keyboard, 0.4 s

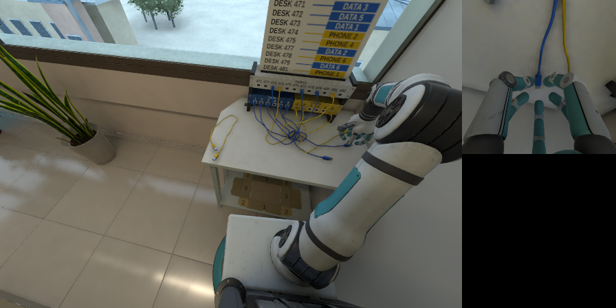R 583 561 495, 22 98 5, 65 -18 74, 38, tips 0 -27 146, 25 -9 146, 15 22 146, -16 22 147, -26 -9 146. Base. Camera 616, 0 81 59, 100 0 0

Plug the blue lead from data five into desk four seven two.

> f31 s1 e3
